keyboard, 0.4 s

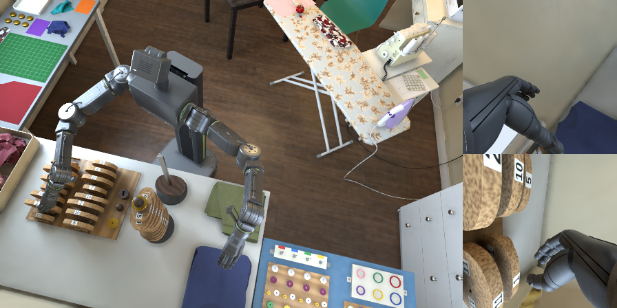R -762 1389 361, -74 67 3, 11 17 -98, 27, tips 12 20 104, 17 59 106, 3 59 106, -11 60 103, -23 61 92. L 73 1119 118, -10 98 -18, 47 21 86, 81, tips 13 10 103, 18 -89 104, 3 -90 105, -11 -90 102, -24 -88 86. Base. Camera 1569, 7 90 42, 100 -8 0

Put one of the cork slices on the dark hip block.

R> a6 f7 s4 k6 e12 l6
